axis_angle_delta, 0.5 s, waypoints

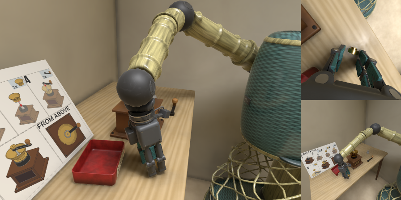R 580 365 24, -19 -9 -98, -47 88 1, 42. Camera 558 778 388, 8 -92 -39, -99 -10 3

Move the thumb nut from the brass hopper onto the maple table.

position: 0.0 0.0 0.1; rotation: -0.71 -0.70 0.05 0.5; gripper: 1.9
